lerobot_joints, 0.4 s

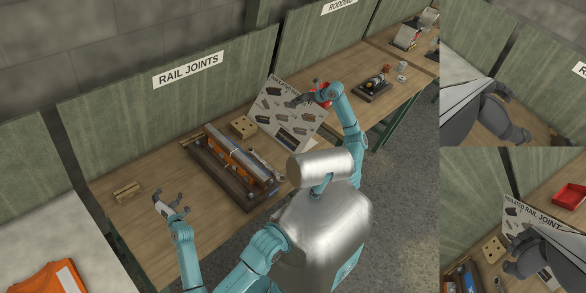R joints 66 68 -9 100 78 -96 98, 544 -416 312, 41 71 -57, 53 -69 -49, 17, tips 16 33 122, 23 64 124, 6 65 124. L joints -1 57 14 126 40 -31 103, 548 332 181, 62 -74 -26, -77 -64 0, 72, tips 15 -3 125, 24 -90 125, 6 -90 125. Torso joints 211. Base. Camera -112 736 1329, 47 -48 -74, -64 -76 8
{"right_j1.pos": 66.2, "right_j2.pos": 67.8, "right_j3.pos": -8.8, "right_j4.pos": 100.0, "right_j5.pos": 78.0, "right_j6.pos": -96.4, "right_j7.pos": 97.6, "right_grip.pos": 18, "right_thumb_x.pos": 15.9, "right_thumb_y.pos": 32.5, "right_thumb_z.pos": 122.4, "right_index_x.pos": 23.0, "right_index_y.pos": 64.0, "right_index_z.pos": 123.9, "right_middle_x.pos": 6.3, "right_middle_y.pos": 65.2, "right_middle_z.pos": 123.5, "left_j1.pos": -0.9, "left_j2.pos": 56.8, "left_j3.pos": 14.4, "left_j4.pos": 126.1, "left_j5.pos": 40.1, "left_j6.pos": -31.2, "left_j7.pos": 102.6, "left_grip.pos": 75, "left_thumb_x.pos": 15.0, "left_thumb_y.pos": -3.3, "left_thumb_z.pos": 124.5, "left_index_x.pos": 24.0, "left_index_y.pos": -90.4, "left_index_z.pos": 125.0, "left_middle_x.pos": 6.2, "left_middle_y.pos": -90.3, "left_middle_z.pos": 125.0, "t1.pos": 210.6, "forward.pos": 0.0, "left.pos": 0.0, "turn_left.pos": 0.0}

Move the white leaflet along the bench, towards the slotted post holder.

{"right_j1.pos": 91.9, "right_j2.pos": 59.9, "right_j3.pos": -26.3, "right_j4.pos": 74.3, "right_j5.pos": 56.3, "right_j6.pos": -105.4, "right_j7.pos": 87.2, "right_grip.pos": 31, "right_thumb_x.pos": 14.5, "right_thumb_y.pos": 24.5, "right_thumb_z.pos": 124.0, "right_index_x.pos": 23.5, "right_index_y.pos": 68.9, "right_index_z.pos": 125.0, "right_middle_x.pos": 6.3, "right_middle_y.pos": 69.4, "right_middle_z.pos": 124.9, "left_j1.pos": -0.9, "left_j2.pos": 56.8, "left_j3.pos": 14.4, "left_j4.pos": 126.0, "left_j5.pos": 40.2, "left_j6.pos": -31.2, "left_j7.pos": 102.6, "left_grip.pos": 75, "left_thumb_x.pos": 15.3, "left_thumb_y.pos": -3.7, "left_thumb_z.pos": 124.5, "left_index_x.pos": 23.9, "left_index_y.pos": -90.0, "left_index_z.pos": 125.3, "left_middle_x.pos": 6.2, "left_middle_y.pos": -90.5, "left_middle_z.pos": 125.0, "t1.pos": 210.6, "forward.pos": 0.0, "left.pos": -0.1, "turn_left.pos": 0.0}
